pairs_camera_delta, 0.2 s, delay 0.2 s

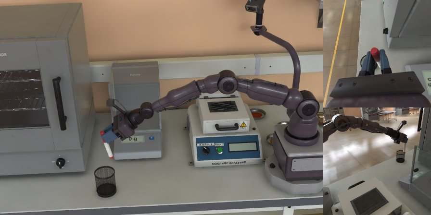R -202 105 1681, -82 52 25, -9 -54 83, 17. Camera 1104, -4 -88 -48

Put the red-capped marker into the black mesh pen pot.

position x=-20 y=+26 z=-39 rotation rx=-4.9 ry=+2.7 rz=+2.4 grip=-17
